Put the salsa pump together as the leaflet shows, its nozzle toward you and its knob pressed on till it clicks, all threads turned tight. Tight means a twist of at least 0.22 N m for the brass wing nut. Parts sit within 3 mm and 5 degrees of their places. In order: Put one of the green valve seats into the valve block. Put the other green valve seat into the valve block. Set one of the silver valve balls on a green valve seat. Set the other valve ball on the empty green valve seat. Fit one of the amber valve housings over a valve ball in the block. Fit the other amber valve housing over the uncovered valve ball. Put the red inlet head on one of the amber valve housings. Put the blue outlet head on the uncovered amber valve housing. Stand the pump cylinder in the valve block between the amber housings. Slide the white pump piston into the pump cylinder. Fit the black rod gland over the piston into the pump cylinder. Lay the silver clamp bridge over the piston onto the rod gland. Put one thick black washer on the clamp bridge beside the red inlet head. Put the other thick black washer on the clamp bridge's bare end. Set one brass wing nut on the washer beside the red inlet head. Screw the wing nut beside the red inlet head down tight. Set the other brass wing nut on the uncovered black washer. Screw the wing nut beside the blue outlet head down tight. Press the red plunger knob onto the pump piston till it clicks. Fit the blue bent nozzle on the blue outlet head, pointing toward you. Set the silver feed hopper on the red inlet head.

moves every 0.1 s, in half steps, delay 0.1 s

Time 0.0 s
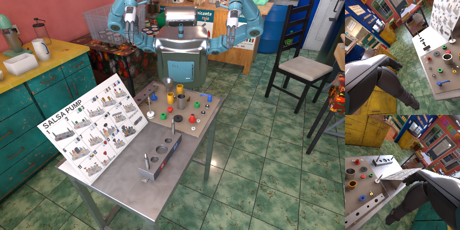C539 R448587521500600500484500401096t515488623i521606624m504606625e411585584 L567592506500600500516500599096t515512623i521394624m504394625e617592560

hold
R501494503e500502493 L501494503e497502493
R501480506e504500483 L499480504e492500483
R501464506e509490477 L501464506e487492477
R499450504497500501500e515480479 L501450506497500501500e483480479
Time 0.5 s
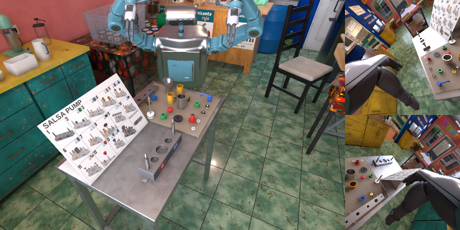C539 R448583522500600500484500401096t515488623i521606624m504606625e412585581 L567588507500600500516500599096t515512623i521394624m504394625e615591557

R501442503e522472481 L501442503e475470483
R500450500e521470487 L500450500e478470490
R501462498e516470494 L499460497e483470493
R501466498e513470499 L501464498e488472497
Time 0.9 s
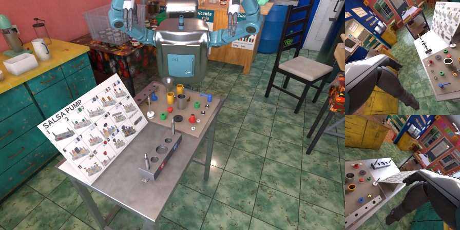C539 R448572522500600499484499401096t515488623i521606624m504606625e416579579 L567577507500600499516501599096t515512623i521394624m504394625e611585554

R501464498e512468501 L500466500e488470499
R499462497e512466503 L498464499e489466502
R499466497502500501500e511468502 L499466497501500498500e491466503
R498472496e506468502 L499472494e495468504
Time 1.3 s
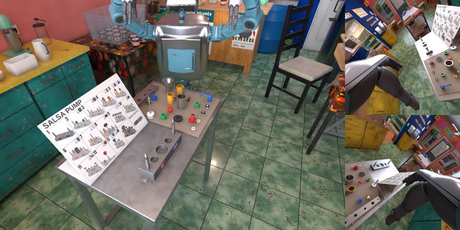C539 R448564522500600499484499401096t515488623i521606624m504606625e419572579 L567569507500600499516501599096t515512623i521394624m504394625e609578555

R499482494e501478503 L499482494e499476504
R499496494501500498500 L499496494502500501500
hold
L499500497
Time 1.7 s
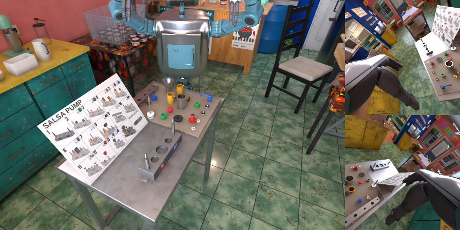C539 R448563521500600500484500401096t515488623i521606624m504606625e419569579 L567568506500600501516499599096t515512623i521394624m504394625e608576555

hold
hold
B500501499
B502506497
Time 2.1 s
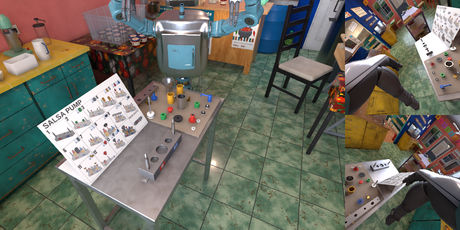C539 R448562521500600500484500401096t515488623i521606624m504606625e419569580 L567567506500600500516500599096t515512623i521394624m504394625e608575555

B504514494
B506523491
B509532487
B511539484
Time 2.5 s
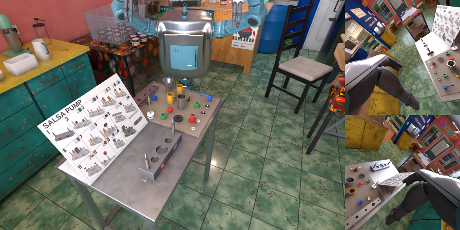C539 R453562519501600500481500402096t515488623i521606624m504606625e426569578 L572567501500600500519500598096t515512623i521394624m504394625e615575548

B513545481
B515551479
B517556476
B518560475
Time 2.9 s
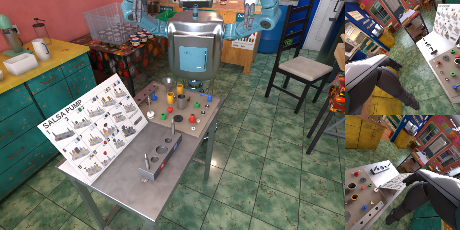C539 R466562514500600500475500403096t515488623i521606624m504606625e442569574 L583567488500600500525500597096t515512623i521394624m504394625e629575532

B519563473
B519565472
B520566472
B520566473
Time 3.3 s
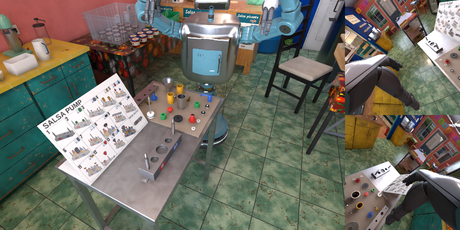C539 R481562505500600500467500406096t515488623i521606624m504606625e463569567 L596567469500600500533500594096t515512623i521394624m504394625e645575510

B519565473
B518562474
B517559475
B516555477
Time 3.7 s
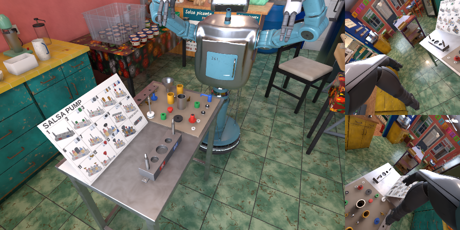C539 R496562495500600500459500409096t515488623i521606624m504606625e483569559 L608567450500600500541500591096t515512623i521394624m504394625e660575487

B515549479
B513543482
B510536484
B508529487
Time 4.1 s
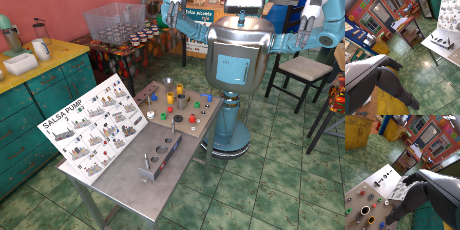C539 R505562488500600500455500411096t515488623i521606624m504606625e494569553 L614567438500600500545500589096t515512623i521394624m504394625e667575473

B506521491
B504513495
hold
B500503496
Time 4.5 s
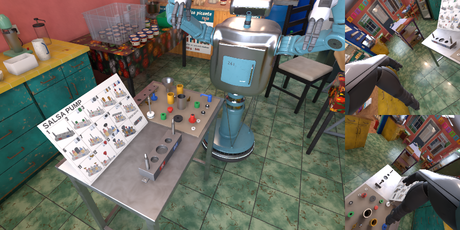C539 R509562485500600500453500412096t515488623i521606624m504606625e501569550 L617567432500600501548500588096t515512623i521394624m504394625e672575464

B500506490
B501511482
B501516475
B502521467
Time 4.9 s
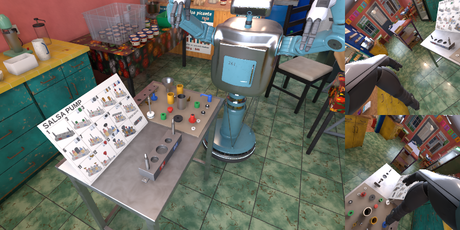C539 R508562488500600500448500414096t515488623i521606624m504606625e503569553 L613567430500600500552500586096t515512623i521394624m504394625e670575459

B502525461
B503528455
B504531449
B504535443
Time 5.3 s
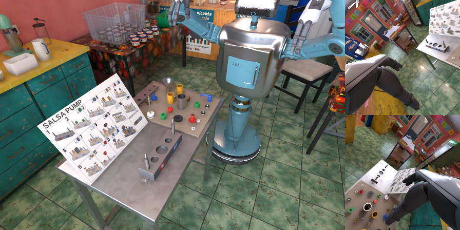C539 R507562497500600500437500422096t515488623i521606624m504606625e511569562 L603567425500600500563500578096t515512623i521394624m504394625e663575446

B504538439
B505541434
B506544430
B506546426
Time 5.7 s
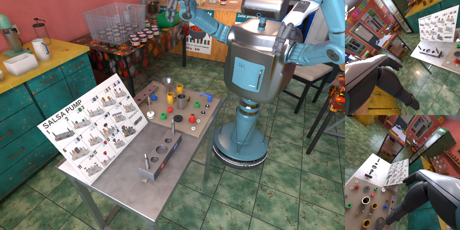C539 R507562509500600500423500436096t515488623i521606624m504606625e524569572 L587567419500600500577500564096t515512623i521394624m504394625e650575428

B506547423
B506549421
B507550419
B507551418
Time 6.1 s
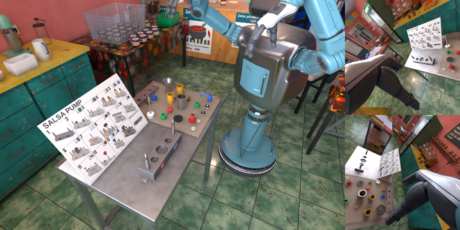C539 R510562524500600500410500457096t515488623i521606624m504606625e542569581 L566567417500600500590500543096t515512623i521394624m504394625e629575411

B507551417
B507551417
B507551418
B507550419
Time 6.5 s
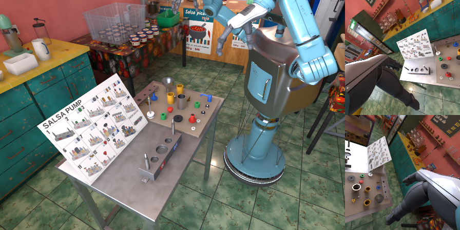C539 R518562538500600500402500481096t515488623i521606624m504606625e562569585 L545567421500600500598500519096t515512623i521394624m504394625e604575399

B507548421
B506547424
B506545427
B505543431
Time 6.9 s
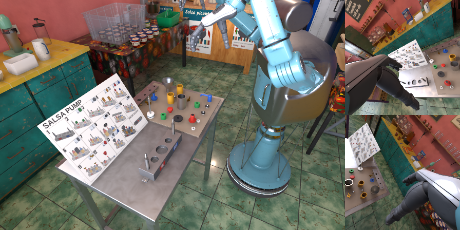C539 R527562549500600500400500505096t515488623i521606624m504606625e582569584 L526567429500600500600500495096t515512623i521394624m504394625e579575393

B505540435
B504537440
B504534445
B503531451
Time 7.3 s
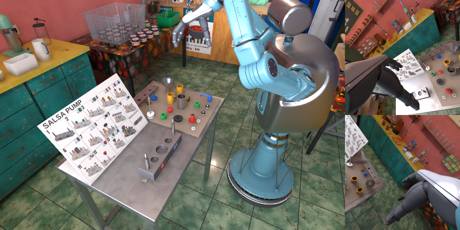C539 R537562556500600500403500523096t515488623i521606624m504606625e597569580 L513567438500600500597500477096t515512623i521394624m504394625e558575393

B503527457
B502523463
B502519469
B501514476
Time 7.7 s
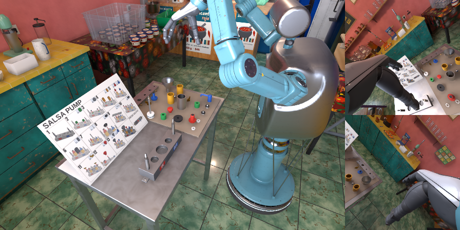C539 R543562559500600500406500534096t515488623i521606624m504606625e606569576 L505567445500600500594500465096t515512623i521394624m504394625e545575395

B501510484
B500506491
B500503497
B501506500
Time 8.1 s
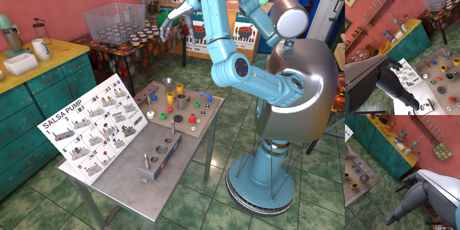C539 R545562560500600500407500538096t515488623i521606624m504606625e608569575 L504567447500600500593500462096t515512623i521394624m504394625e542575396

B503513501
B504522500
B505530500
B507538500
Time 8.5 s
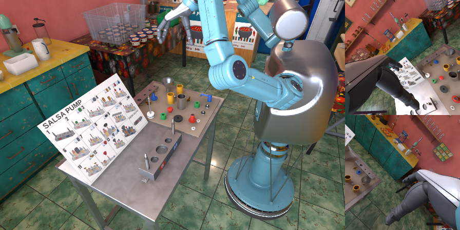C539 R540562553500600499407500537096t515488623i521606624m504606625e603569567 L499567439500600500593500462096t515512623i521394624m504394625e537575388

B508544500
B509550500
B510555500
B510560500
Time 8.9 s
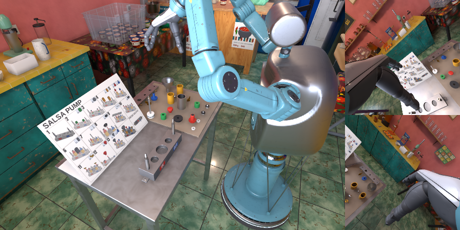C539 R528562534500600500407500537096t515488623i521606624m504606625e591569549 L487567421500600500593500463096t515512623i521394624m504394625e525575370

B511563500
B512566500
B512568500
B512569500
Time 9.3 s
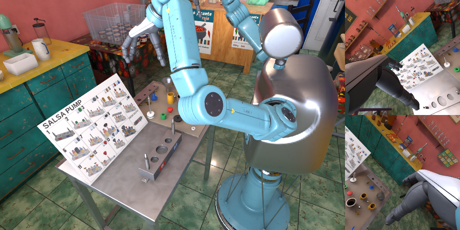C539 R513562509500600500407500537096t515488623i521606624m504606625e576569524 L472567396500600500593500463096t515512623i521394624m504394625e510575345

B512568500
B512567501
B512566501
B511563500
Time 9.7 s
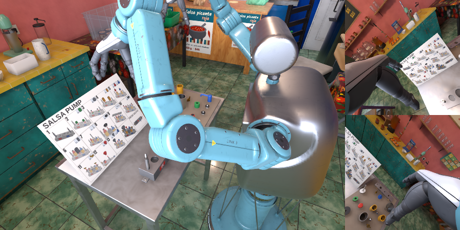C539 R496562483500600500407500537096t515488623i521606624m504606625e559569498 L456567370500600500593500463096t515512623i521394624m504394625e494575319

B510559500
B509554500
B509548500
B508542500
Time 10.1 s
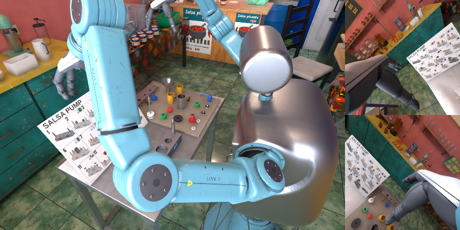C539 R483562462500600500407500537096t515488623i521606624m504606625e546569477 L442567349500600500593500463096t515512623i521394624m504394625e481575298

B506536500
B505529500
B504521500
B502512500
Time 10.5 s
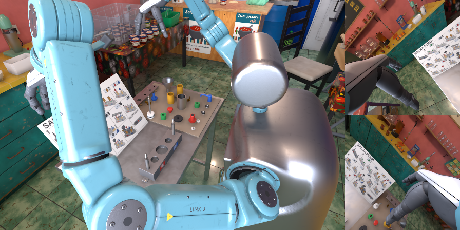C539 R476562450500600500407500537096t515488623i521606624m504606625e539569466 L435567337500600500593500463096t515512623i521394624m504394625e474575286

B501505500
hold
hold
hold
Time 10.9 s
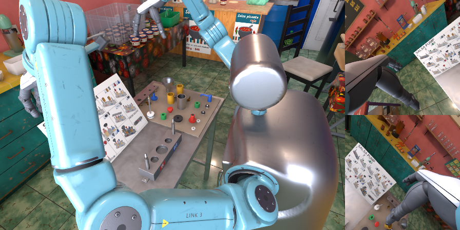C539 R476562450500600500407500537096t515488623i521606624m504606625e539569465 L435567336500600500593500463096t515512623i521394624m504394625e473575285

hold
R512514508500498500500e514508519 L503518502504506501500e499514480
R523530516e532516541 L509538508511512502500e499536463
R540552527500496500500e558526561 L513562513518518505500e492562444
R551568532500492500500e580532571 L515578517523526506500e496580435
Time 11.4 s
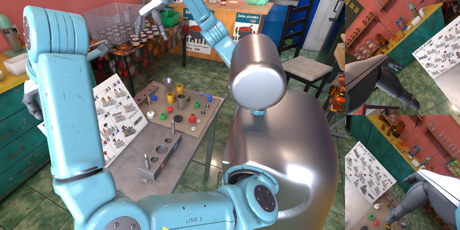C539 R479567452500600500407500536096t515488623i521606624m504606625e545572472 L436573338499600505590503457096t515512623i521394624m504394625e472582278

R557576537500492500500e591536569 L519588518525528505500
R559576538498492499500e585546560 L521590519527528506500
R560576536498492499500e578556553 L519590518527528506500
R559578538498492499500 L519590518525530505500
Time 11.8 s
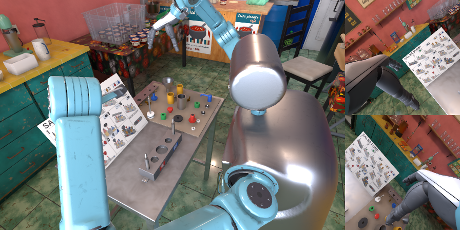C539 R491583459500600500405500531096t515488623i521606624m504606625e563582486 L440591343496597524580517442096t515512623i521394624m504394625e475600263

R559576538500492500500 L518590520525530505500
R557574537500494500500 L518590520525528505500
R550566534501494498500 L516590518525528505500
R540554527501494498500 L516590518527528506500
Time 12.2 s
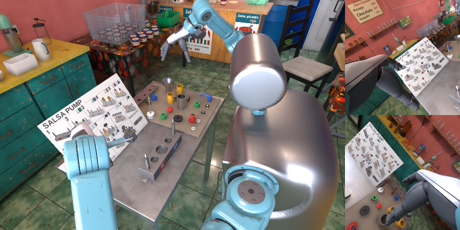C539 R503599467499600500403499526096t515488623i521606624m504606625e579594492 L444610347499591541565532431096t515512623i521394624m504394625e485612251

R526536518 L515590520527528506500
R518522510498498499500 L515588520525528505500
R508510506 L512580518523526506500
L510566514520520506500
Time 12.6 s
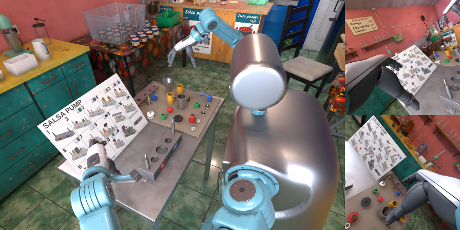C539 R508606471500600500403500523096t515488623i521606624m504606625e586598493 L448629352506582557548548427096t515512623i521394624m504394625e491618246

R500500500 L508546510514514505500
L505528506508510503500
L502514504
hold
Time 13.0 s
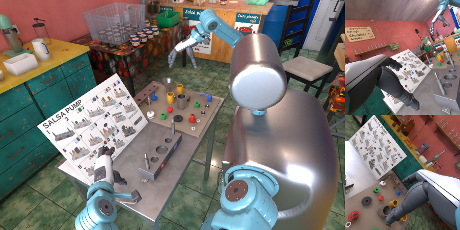C539 R509606471500600500403500523096t515488623i521606624m504606625e586598493 L449637354509577564540556427096t515512623i521394624m504394625e492621246

hold
hold
hold
R489512498500494500500t500505501i500495501m500494500
R477526494500486500500t500511501i500489501m500489500
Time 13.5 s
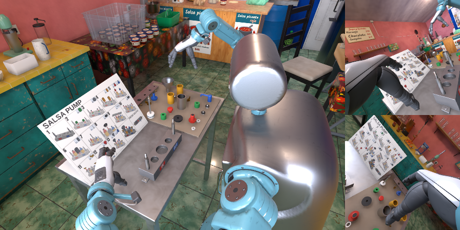C539 R508606471500600500403500523096t515488623i521606624m504606625e586599493 L449637354509577564540556427096t515512623i521394624m504394625e492621246

R461542490500476500500t500511501i500488501m500488500
R451554486500468500500t500513500i500488500m500488500
R445564484500464500500t500512500i500489500m500488500
R445570484499462502500t500512500i500489500m500488500
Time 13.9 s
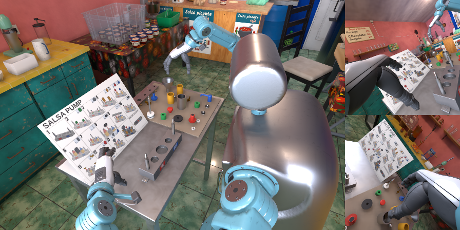C539 R500616468501600500400501504074t515502624i521590626m504592625e582602493 L449637354509577564540556427096t515512623i521394624m504394625e492621247

R445578484499464502500t500513500i500489500m500488500e479516503
R447584486502466501500t500505500i500498500m500499500
R451588486502468501500t501519498i500489499m500495499
R457596488499472502500t500501500i500496500m500496500
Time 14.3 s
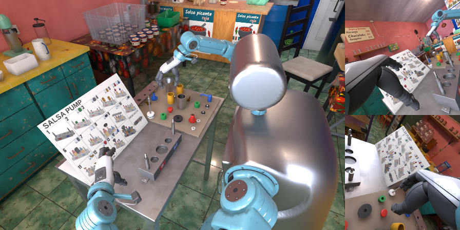C539 R488633465500600501403500478052t515514624i521581626m504582625e576606494 L449637354509577564540556427096t515512623i521394624m504394625e492621246

R468598490499478502500t500504500i500496500m500497500
R477598494500486500500t499495500i500501500m500497500
R488588497500492500500t500498500
R496574499t500498500
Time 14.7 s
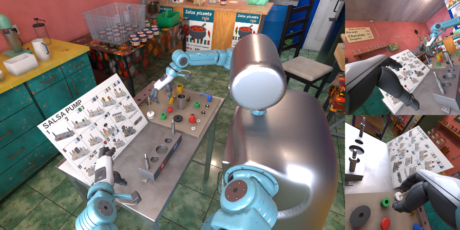C539 R482651463500600500407500464043t515519624i521576625m504578625e572611493 L449637354509577563540556427096t515512623i521394624m504394625e492621246

R500552500
R500532500
R500514500
hold
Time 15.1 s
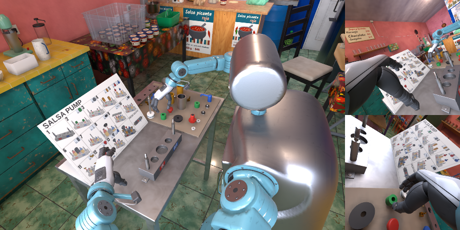C539 R482663463500600500407500463044t515518624i521576625m504576625e572615493 L449637354509577564540556427096t515512623i521394624m504394625e492621246

hold
hold
hold
R501512498
R501524498e500500500
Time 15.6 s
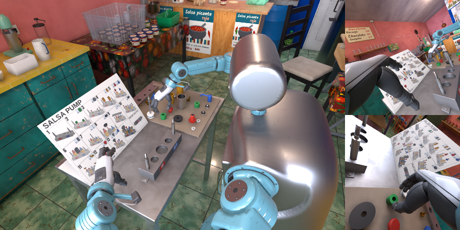C539 R482664463500600500407500463044t515518624i521576625m504576625e572616493 L449637354509577564540556427096t515512623i521394624m504394625e492621246

R503534499
R500534500t500502500i500498500m500498500
R500530500t500508500i500492500m500492500
R500520500t500511500i500488500m500489500
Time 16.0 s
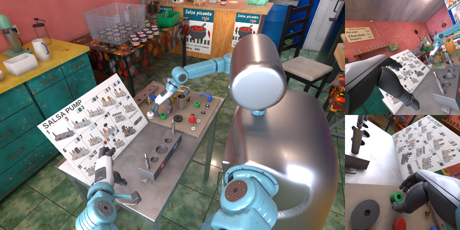C539 R482671463500600500407500463039t515520624i521574625m504574625e572617493 L449637354509577564540556427096t515512623i521394624m504394625e492621246

Rt500511500i500488500m500489500
R500502500t500501500i500499500m499500500
Rt501505498i500498498m500501499
Rt501513496i499494497m500499498
